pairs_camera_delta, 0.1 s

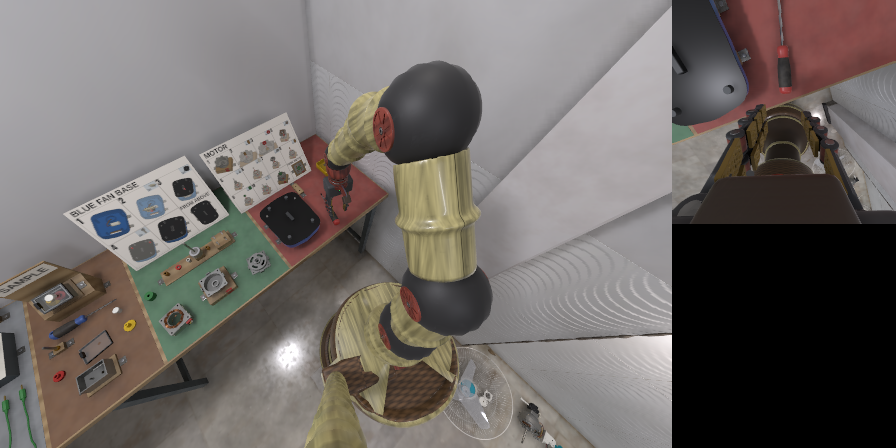R 7 -60 891, 0 49 87, 92 -33 19, 50. Camera 1705, 0 -50 -87

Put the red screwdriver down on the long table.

done
